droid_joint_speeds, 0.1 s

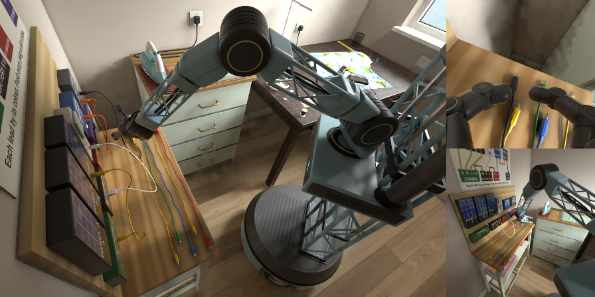R joints -27 59 -10 86 -87 28 -149, 953 160 784, 67 -36 -65, -37 -92 12, 22, tips 0 -24 157, 30 125 157, 0 21 160, -30 123 158. Torso joints 447. Base. Camera 335 702 1519, 18 -64 -75, -92 -37 10

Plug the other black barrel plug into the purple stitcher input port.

[0.00, 0.00, 0.00, 0.00, 0.00, 0.00, 0.00, 0.86, 0.000, 0.000, 0.000, 0.000, 0.000, 0.000, 0.000, 0.000, 0.000, 0.000, 0.000, 0.000, 0.000, 0.000, 0.000, 0.00]
